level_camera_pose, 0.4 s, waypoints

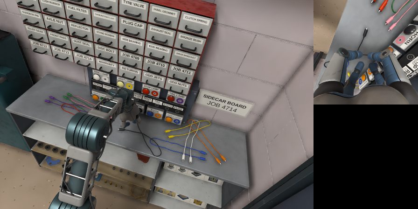R -24 814 693, 13 93 34, 43 -36 83, 33, tips 0 -26 157, 20 0 157, 0 26 157, -20 0 158. Base. Camera 1644, 10 70 71, 99 -14 0
R494703423513593534543464583033t500500500i500500500m500500500r500500500 B500500500

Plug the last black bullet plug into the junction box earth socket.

R494716425500600500521499598034
